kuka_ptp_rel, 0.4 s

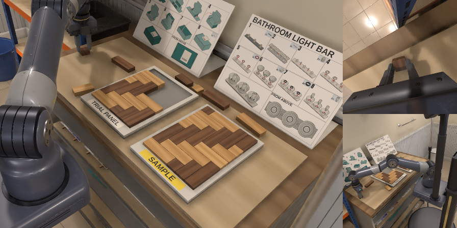R joints -47 73 25 0 82 -32, 515 491 38, 0 0 -100, 98 -19 0, 34. Torso joints 526. Base. Camera -104 -591 741, 56 51 -65, 72 -69 8

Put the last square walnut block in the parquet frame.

PTP_REL {A1 0.32, A2 -2.18, A3 -0.32, A4 0.01, A5 2.49, A6 -0.32}
GRIP(0.3)
